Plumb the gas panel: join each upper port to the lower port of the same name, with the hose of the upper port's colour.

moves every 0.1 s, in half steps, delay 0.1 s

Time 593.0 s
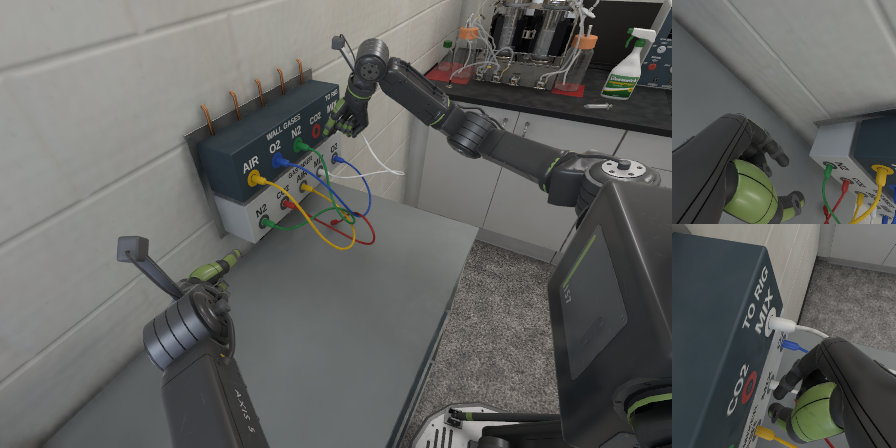C541 R490600453432572488544553573002t515534624i517559625m506543573r490540566l479539559e574595436 L449601346529527592579439493017t515476624i515431625m507457574r490460566l479461559e500570237

R550526444488502482500e529486514
R546538447484506478500e518482509
R539546454481506474500e515480507
R533552457480508473500e505482503
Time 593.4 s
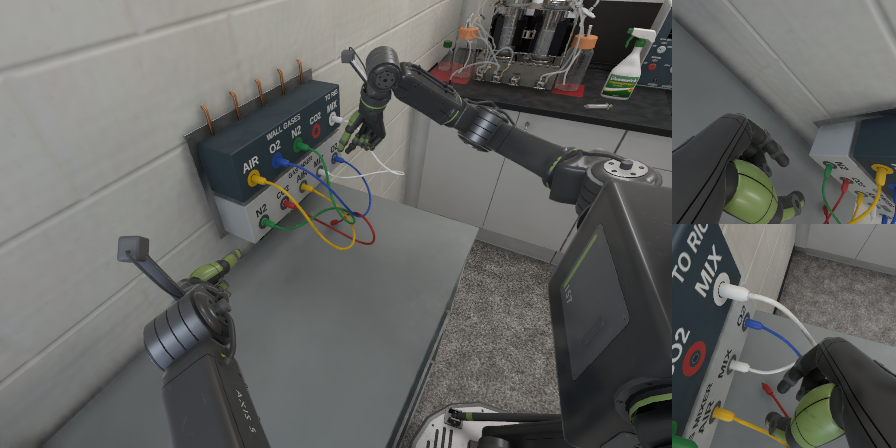C541 R501607442441579484552553567012t515528624i515566626m506543574r490540566l479539560e581593439 L449601346529527592579439493017t515476624i515431625m507457574r490460566l479461559e499570237

R524554463480508475500e502488501
R515552469481508478500e494488498
R508552477483508482500e492490497
R499550483485508486500e484496495
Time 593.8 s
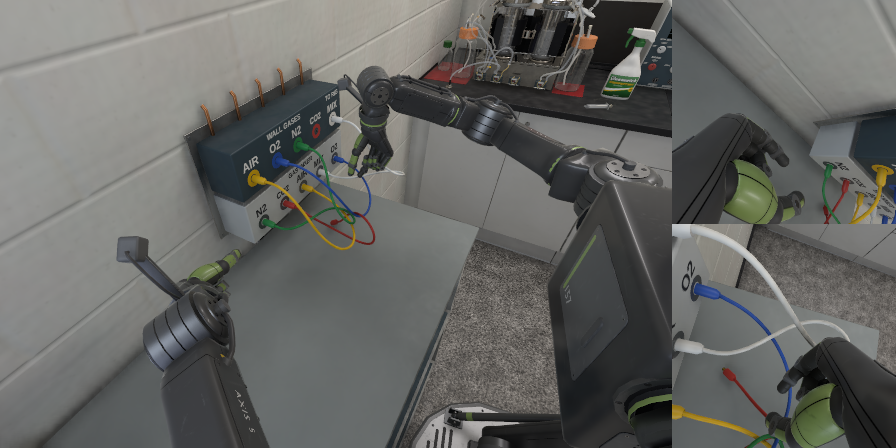C541 R506619434454585475565551556012t515528624i515566626m506543574r490540566l479539560e582589440 L449601346529527592579439493017t515476624i515431625m507457574r490460566l479461559e499571237

R494548484487508487500e481500493
R493546486489508491500e483498494
R493540486493506493500e481500493
R493534486496504495500e485506493
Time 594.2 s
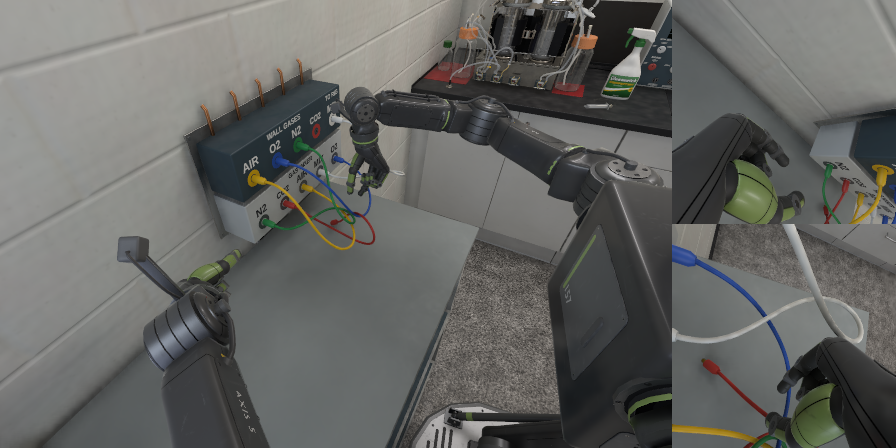C541 R505630430461587469573549547012t515528624i515566626m506543574r490540566l479539560e579589439 L449601346529527592579439493017t515476624i515431625m507457574r490460566l479461559e499570237

R494530484497502498500t500501501
R493524486
R495516490
R497510493
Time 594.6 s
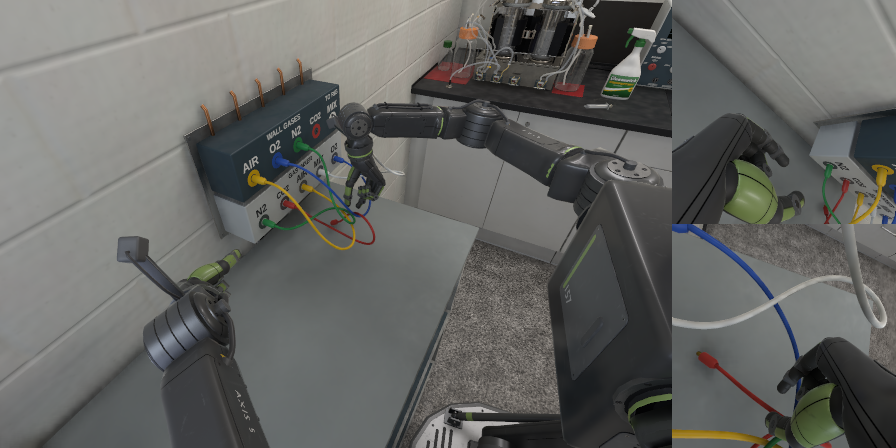C541 R503637427463587468576549544011t515528625i515566626m506543574r490540566l479539560e577590438 L449601346529527592579439493017t515476624i515431625m507457574r490460566l479461559e499570237

R500504496
hold
hold
hold
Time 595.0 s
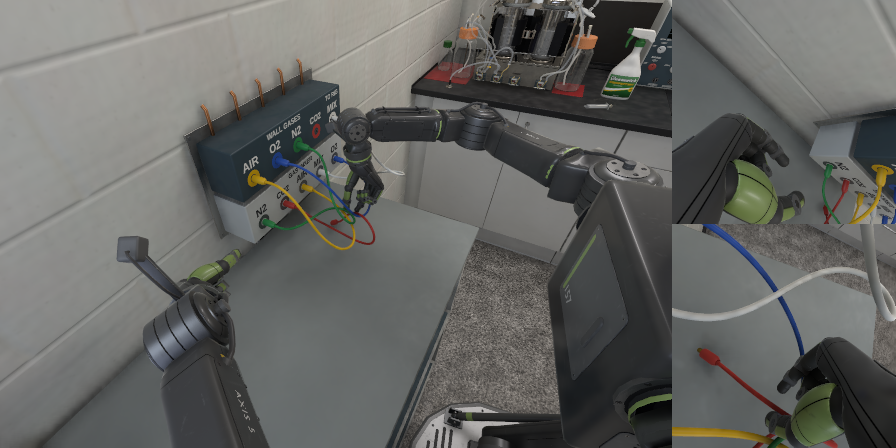C541 R503639427462587468575549544011t515529625i515566626m506543574r490540566l479539560e576591437 L449601346529527592579439493017t515476624i515431625m507457574r490460566l479461559e499570237

hold
hold
R500498500
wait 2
R501498498
R500500496
R502504494
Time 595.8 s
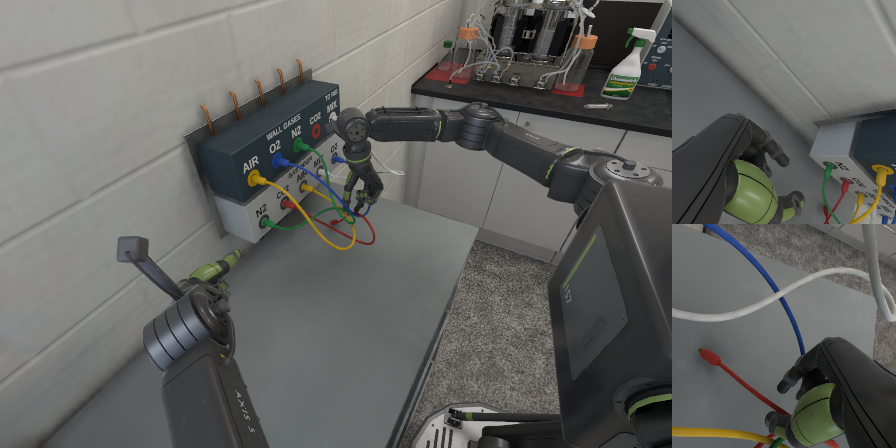C541 R503639427462587468575549544011t515529625i515566626m506543574r490540566l479539560e576591437 L449601346529527592579439493017t515476624i515431625m507457574r490460566l479461559e499570237

R501510491500498500500
R500514488
R500512488501498498500
R501506491
